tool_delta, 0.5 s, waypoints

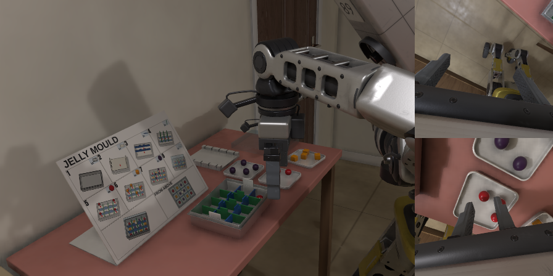R 168 585 1152, 0 100 -1, -6 1 100, 34. L 99 331 605, 0 100 0, 29 0 96, 110. Base. Camera 647, -3 38 92, 100 8 0

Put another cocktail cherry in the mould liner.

R499501536499500499500 B500500500
